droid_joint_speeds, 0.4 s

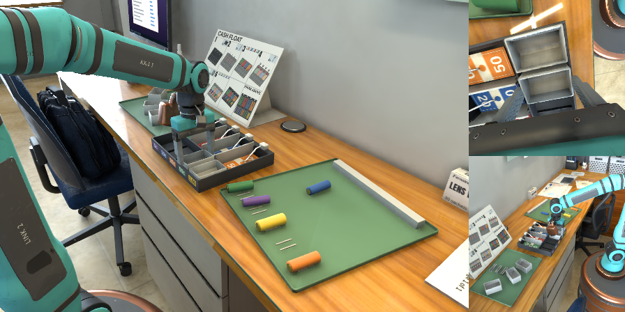R joints -37 -9 123 -3 67 -64, 438 271 58, 1 -4 -100, -98 -21 0, 87. Camera 198 -577 561, 34 80 -50, 92 -39 0

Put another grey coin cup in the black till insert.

[0.06, -0.02, 0.05, 0.10, -0.09, -0.10, 0.30]
